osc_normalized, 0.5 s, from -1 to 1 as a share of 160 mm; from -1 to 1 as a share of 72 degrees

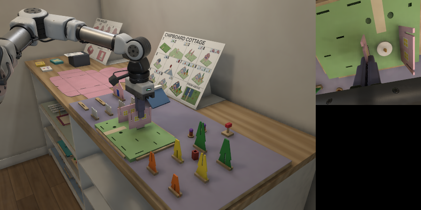R 667 21 86, -1 0 -100, -1 100 0, 2. Base. Camera 270 -667 481, 51 75 -42, 82 -57 -1

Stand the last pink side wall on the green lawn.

[-0.001, 0.001, -0.023, 0.003, -0.006, 0.000, 1.00, 0.000, 0.000, 0.000]
